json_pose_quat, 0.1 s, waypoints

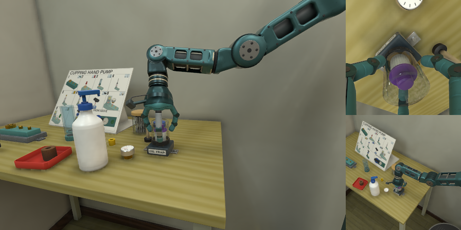R 600 167 74, 9 -18 -98, 40 -89 20, 67, tips 0 -42 153, 36 21 153, -37 21 153. Base. Camera 354 629 261, 38 -89 -24, -92 -39 -2
{"arm": {"position": [0.600, 0.167, 0.074], "rotation": [0.100, 0.973, 0.208, 0.023], "gripper": 0.067, "thumb": [0.000, -0.042, 0.153], "index": [0.036, 0.021, 0.153], "middle": [-0.037, 0.021, 0.153]}, "base": [0.000, 0.000, 0.000]}

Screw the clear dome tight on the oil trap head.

{"arm": {"rotation": [0.082, 0.801, 0.590, 0.063], "gripper": 0.068, "middle": [-0.036, 0.021, 0.153]}, "base": [-0.001, 0.000, -0.001]}
